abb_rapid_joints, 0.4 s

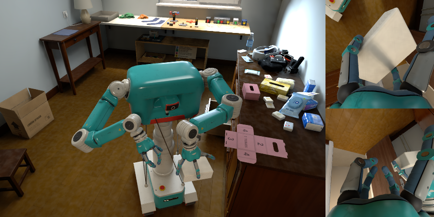R joints 48 47 -28 130 56 -90 9, 462 -156 151, 49 36 -79, 35 75 56, 17, tips 0 -15 123, 96 0 108, 0 16 123, -17 0 123. L joints 97 17 -72 69 81 -98 -19, 520 10 138, 13 17 -98, -3 98 17, 126, tips 0 98 105, 55 0 129, 0 -79 120, -49 0 129. Torso joints 317. Base. Camera 1109 -286 924, -79 20 -58, 24 97 0
T_ROB_R: MoveAbsJ [47.7,47.2,-28.3,129.7,56.1,-89.6,9.1], vmax, fine, tool0;
T_ROB_R: g_MoveTo 17.4;
T_ROB_R: Set_thumb [0.0,-15.2,123.0];
T_ROB_R: Set_index [96.2,0.0,107.8];
T_ROB_R: Set_middle [0.0,15.6,123.5];
T_ROB_R: Set_ring [-16.5,0.0,123.4];
T_ROB_L: MoveAbsJ [97.2,17.5,-72.5,69.0,81.1,-97.9,-18.6], vmax, fine, tool0;
T_ROB_L: g_MoveTo 126.1;
T_ROB_L: Set_thumb [0.0,98.5,105.3];
T_ROB_L: Set_index [54.7,0.0,128.7];
T_ROB_L: Set_middle [0.0,-78.7,120.2];
T_ROB_L: Set_ring [-49.2,0.0,128.5];
Set_torso [317.0];
Set_base [0.0,0.0,0.0];

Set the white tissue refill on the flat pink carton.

T_ROB_R: MoveAbsJ [47.7,47.1,-28.4,129.7,56.0,-89.6,9.1], vmax, fine, tool0;
T_ROB_R: g_MoveTo 17.0;
T_ROB_R: Set_thumb [0.0,-14.5,122.8];
T_ROB_R: Set_index [98.1,0.0,105.9];
T_ROB_R: Set_middle [0.0,15.0,123.9];
T_ROB_R: Set_ring [-16.2,0.0,123.3];
T_ROB_L: MoveAbsJ [97.1,17.6,-72.4,69.1,81.2,-97.9,-18.6], vmax, fine, tool0;
T_ROB_L: Set_thumb [0.0,98.4,105.4];
T_ROB_L: Set_index [46.9,0.0,129.6];
T_ROB_L: Set_middle [0.0,-78.8,120.1];
T_ROB_L: Set_ring [-42.1,0.0,129.2];
Set_base [14.3,-11.6,15.7];
